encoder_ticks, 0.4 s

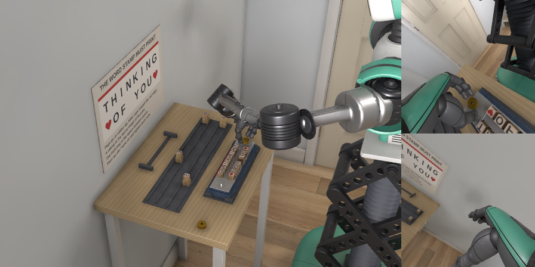R joints -2 138 41 109 118 -68 47, 442 -179 1278, 0 0 -100, 100 0 0, 96, tips 15 -12 123, 21 106 124, 4 106 125, -13 107 122, -28 104 102. L joints 97 47 -109 95 129 -60 -80, 429 114 898, -2 0 -100, 38 93 -1, 30, tips 15 -24 125, 24 -69 125, 6 -69 126, -10 -40 65, -21 -39 58. Torso joints 279. Base. Camera 45 1426 1939, 30 -74 -60, -92 -38 0
2023,3616,2512,3292,3387,1278,2585,96,15,-12,123,21,106,124,4,106,125,-13,107,122,-28,104,102,3146,2586,804,3134,3511,1360,1133,30,15,-24,125,24,-69,125,6,-69,126,-10,-40,65,-21,-39,58,279,0,0,2048

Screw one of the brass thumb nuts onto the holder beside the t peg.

2024,3616,2512,3292,3387,1278,2584,96,15,-12,123,21,106,124,4,106,125,-13,107,122,-28,104,102,3300,2688,616,3352,3258,1711,1729,30,15,-24,124,24,-69,126,6,-70,126,-10,-40,66,-21,-40,59,278,0,0,2048
